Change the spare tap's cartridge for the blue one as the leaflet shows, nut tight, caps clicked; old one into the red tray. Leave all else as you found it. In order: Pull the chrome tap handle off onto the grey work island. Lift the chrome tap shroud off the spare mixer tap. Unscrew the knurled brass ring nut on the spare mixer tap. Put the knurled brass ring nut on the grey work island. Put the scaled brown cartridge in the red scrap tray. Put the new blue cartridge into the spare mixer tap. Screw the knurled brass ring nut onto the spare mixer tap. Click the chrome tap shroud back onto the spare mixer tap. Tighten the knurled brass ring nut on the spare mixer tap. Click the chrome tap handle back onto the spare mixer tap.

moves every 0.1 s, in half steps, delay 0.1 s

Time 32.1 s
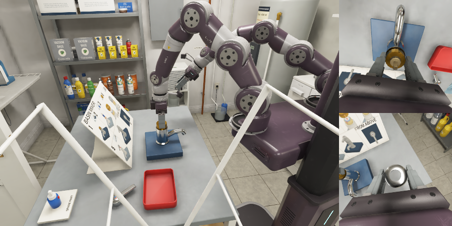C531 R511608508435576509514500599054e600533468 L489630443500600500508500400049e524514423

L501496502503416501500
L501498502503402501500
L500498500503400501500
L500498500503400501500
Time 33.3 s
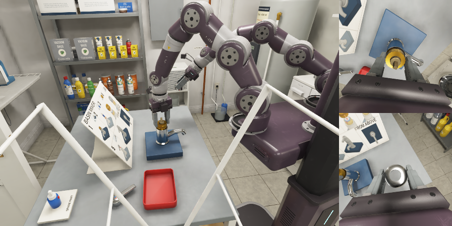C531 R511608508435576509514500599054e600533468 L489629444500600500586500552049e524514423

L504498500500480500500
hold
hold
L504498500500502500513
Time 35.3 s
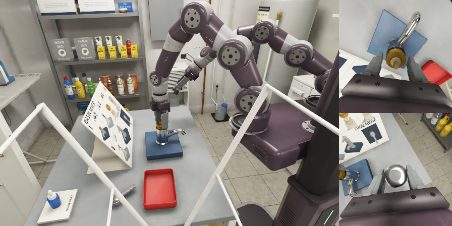C531 R511608508435576509514500599054e600533468 L489629444500600500537500407062e524514423

L502498499500608500500
L503498498498608501500
L503498498498608501500
L502496499500608500500
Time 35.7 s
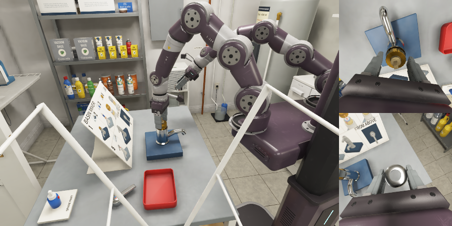C531 R511608508435576509514500599054e600533468 L489630444500600500457500410062e524514423

L502496499500606500500
L502498499498608501500
L502498499498608501500
L504498500500608500500
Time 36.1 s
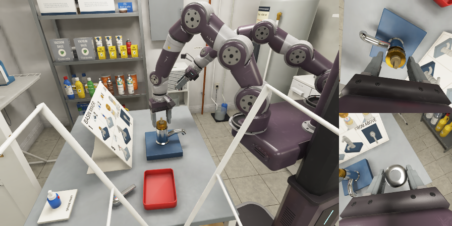C531 R511608508435576509514500599054e600533468 L489629444500600500404500471062e524514423

L503498498500606500500
L502498499501608502500
L502496499501606502500e497498502
L503496498498608501500
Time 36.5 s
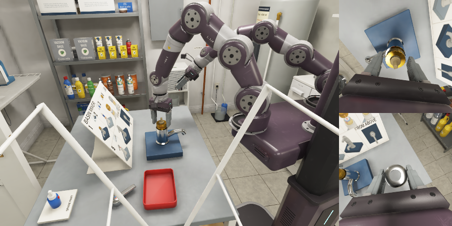C531 R511608508435576509514500599054e600533468 L489630444500600500414500551062e524515423

L503498498498608501500
L502500499500606500500
L502498499501606502500
L502498499501598502500
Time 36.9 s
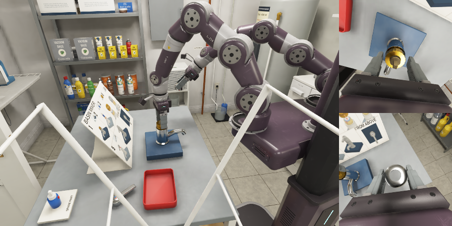C531 R511608508435576509514500599054e600532468 L489630444500600500479500598062e524514423

L502496499500562500500
L502496499500522500500
hold
L504498500500498500460
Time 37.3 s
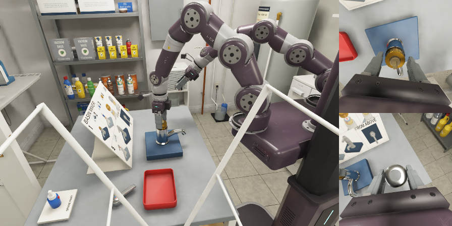C531 R511608508435576509514500599054e600532468 L489629444500600500527500596062e524514423

L503498498500500500460
L503498498500500500460
L503498501500500500490
L503498501500492500490
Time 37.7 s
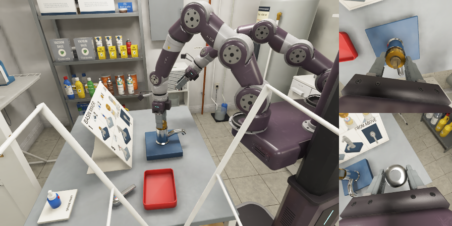C531 R511608508435576509514500599054e600532468 L489629443500600500527500596049e524514423

L503498501501454502490
L503498501501412502500
L503498501500396500500
L503498501502390499500
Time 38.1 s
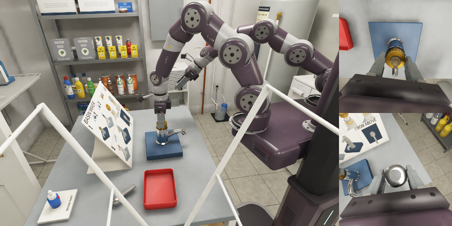C531 R511608508435576509514500599054e600532468 L489629443500600500493500600049e524514423

L503498501502392499500
L503498501502390499500
L503498501503390501500
L503498501503392501500
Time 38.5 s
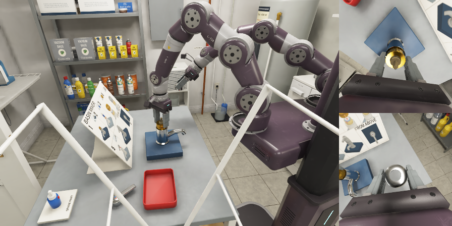C531 R511608508435576509514500599054e600532468 L489629443500600500422500562049e524514423

L503498501503392501500
L503498501501390502500
L503498501500390500500
L503498501503390501500
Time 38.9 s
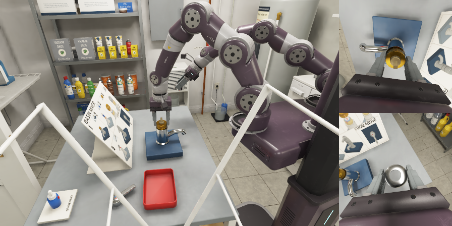C531 R511608508435576509514500599054e600532468 L489629443500600500401500485049e524514423

L503500501503392501500
L503500501502392499500
L503500501502392499500
L503500501502390499500
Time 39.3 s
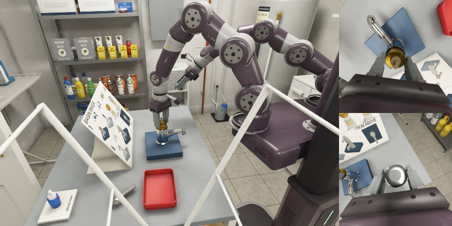C531 R511608508435575509514500599054e600532468 L489629443500600500444500417049e524514423

L503500501502390499500
Re500504500 L503500501502392499500e492498502
L503500501503392501500
L503500501503392501500
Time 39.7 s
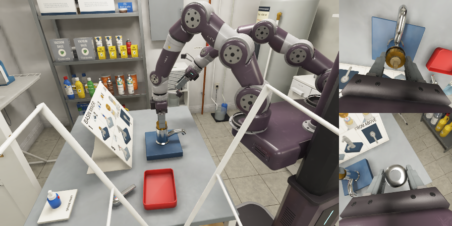C531 R511608508435575509514500599054e600533468 L489629443500600499524499403049e524514423

L503500501503390501500
L503500501503392501500
L503500501503392501500
L503500501503392501500
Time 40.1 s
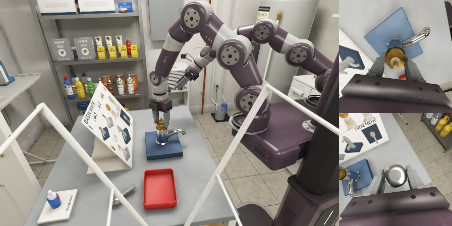C531 R511608508435575509514500599054e600533468 L489629443501600499587499451049e524514423

L503500501501392502500
L503500501501392502500
L503500501501392502500
L503500501501398502500
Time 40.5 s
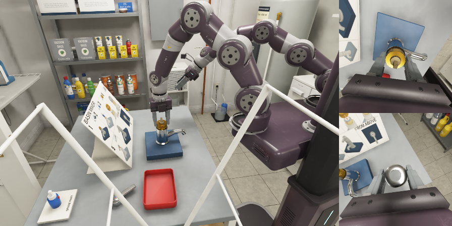C531 R511608508435575509514500599054e600533468 L489629443501600500595499531049e524514423

L503500501501436502500
L503500501501476502500
L503500501500496500500
hold
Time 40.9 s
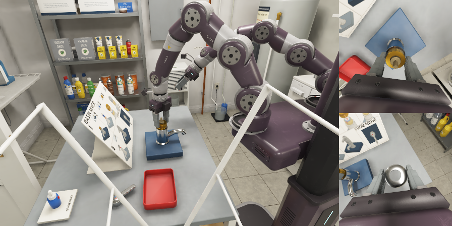C531 R511608508435575509514500599054e600533468 L489629443500600500569500572049e524514423

hold
L503500501500500500513
hold
hold
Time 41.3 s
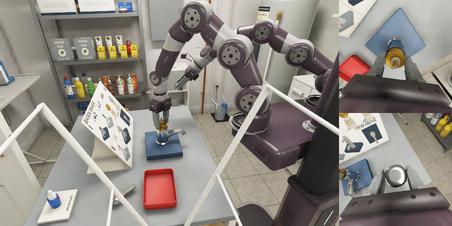C531 R511608508435575509514500599054e600533468 L489629444500600500569500572062e524514423

hold
L503498498501508502500
L503498498501546502500
L503498498500586500500
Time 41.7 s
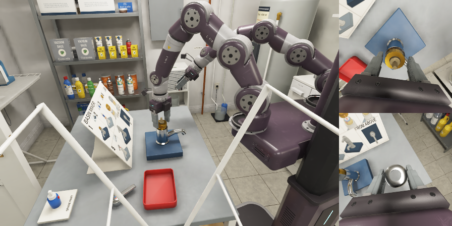C531 R511608508435576509514500599054e600533468 L489629444500600500574500567062e524514423

L502498499498604501500
L502498499498608501500
L502498499500608500500
L502496499500606500500
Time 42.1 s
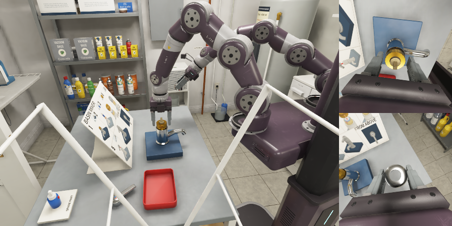C531 R511608508435576509514500599054e600533468 L489630444500600500600500495062e524514423

L502496499500608500500
L502498499500608500500
L502498499500608500500
L503498498500608500500
